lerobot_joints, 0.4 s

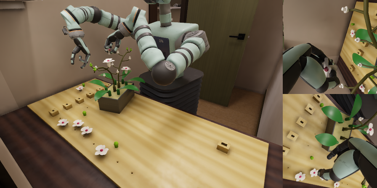R joints 118 46 -90 78 148 -89 -98, 575 -48 246, 62 19 -76, -78 19 -59, 17, tips 13 19 105, 12 61 105, 6 36 62. L joints 80 34 -32 129 96 -124 46, 444 16 286, 58 13 -80, -28 96 -4, 3, tips 15 -26 90, 16 -47 92, 5 -37 54. Torso joints 209. Base. Camera 759 692 474, -52 -70 -49, -80 61 -3
{"right_j1.pos": 117.7, "right_j2.pos": 45.6, "right_j3.pos": -89.9, "right_j4.pos": 77.7, "right_j5.pos": 148.5, "right_j6.pos": -89.2, "right_j7.pos": -98.3, "right_grip.pos": 22, "right_thumb_x.pos": 13.1, "right_thumb_y.pos": 18.6, "right_thumb_z.pos": 104.6, "right_index_x.pos": 12.4, "right_index_y.pos": 61.0, "right_index_z.pos": 105.0, "right_middle_x.pos": 5.7, "right_middle_y.pos": 36.1, "right_middle_z.pos": 62.1, "left_j1.pos": 80.1, "left_j2.pos": 34.2, "left_j3.pos": -31.9, "left_j4.pos": 129.2, "left_j5.pos": 96.2, "left_j6.pos": -123.9, "left_j7.pos": 46.1, "left_grip.pos": 4, "left_thumb_x.pos": 14.5, "left_thumb_y.pos": -26.1, "left_thumb_z.pos": 90.1, "left_index_x.pos": 15.7, "left_index_y.pos": -47.4, "left_index_z.pos": 92.0, "left_middle_x.pos": 5.3, "left_middle_y.pos": -36.8, "left_middle_z.pos": 54.4, "t1.pos": 208.5, "forward.pos": 0.0, "left.pos": 0.0, "turn_left.pos": 0.0}

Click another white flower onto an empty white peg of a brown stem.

{"right_j1.pos": 117.8, "right_j2.pos": 45.6, "right_j3.pos": -89.8, "right_j4.pos": 77.8, "right_j5.pos": 148.5, "right_j6.pos": -89.2, "right_j7.pos": -98.2, "right_grip.pos": 22, "right_thumb_x.pos": 13.3, "right_thumb_y.pos": 18.5, "right_thumb_z.pos": 104.6, "right_index_x.pos": 12.4, "right_index_y.pos": 60.9, "right_index_z.pos": 105.0, "right_middle_x.pos": 5.7, "right_middle_y.pos": 36.1, "right_middle_z.pos": 62.3, "left_j1.pos": 78.1, "left_j2.pos": 26.7, "left_j3.pos": -38.3, "left_j4.pos": 130.4, "left_j5.pos": 90.1, "left_j6.pos": -121.4, "left_j7.pos": 43.6, "left_grip.pos": 0, "left_thumb_x.pos": 15.5, "left_thumb_y.pos": -28.1, "left_thumb_z.pos": 89.1, "left_index_x.pos": 16.7, "left_index_y.pos": -43.4, "left_index_z.pos": 89.0, "left_middle_x.pos": 5.3, "left_middle_y.pos": -37.8, "left_middle_z.pos": 54.4, "t1.pos": 208.1, "forward.pos": 0.0, "left.pos": 0.1, "turn_left.pos": 0.0}
